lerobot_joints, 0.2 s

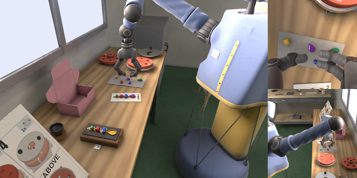R joints 131 38 -126 123 -66 22 13, 638 -203 861, -1 1 -100, -91 41 2, 23, tips 0 -23 158, 15 22 160, -15 22 160. Torso joints 469. Base. Camera 912 733 1361, -27 -81 -52, -95 32 0
{"j1.pos": 131.3, "j2.pos": 38.3, "j3.pos": -126.0, "j4.pos": 122.8, "j5.pos": -65.9, "j6.pos": 22.5, "j7.pos": 13.5, "grip.pos": 15, "thumb_x.pos": 0.0, "thumb_y.pos": -23.4, "thumb_z.pos": 158.5, "index_x.pos": 15.2, "index_y.pos": 21.9, "index_z.pos": 159.8, "middle_x.pos": -15.2, "middle_y.pos": 22.0, "middle_z.pos": 159.8, "t1.pos": 469.0, "forward.pos": 0.0, "left.pos": 0.0, "turn_left.pos": 0.0}

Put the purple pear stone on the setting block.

{"j1.pos": 131.1, "j2.pos": 38.5, "j3.pos": -126.2, "j4.pos": 122.9, "j5.pos": -66.1, "j6.pos": 22.2, "j7.pos": 13.4, "grip.pos": 15, "thumb_x.pos": 0.0, "thumb_y.pos": -23.6, "thumb_z.pos": 158.6, "index_x.pos": 15.2, "index_y.pos": 22.1, "index_z.pos": 160.0, "middle_x.pos": -15.2, "middle_y.pos": 22.3, "middle_z.pos": 159.9, "t1.pos": 469.0, "forward.pos": 0.1, "left.pos": 0.1, "turn_left.pos": 0.0}
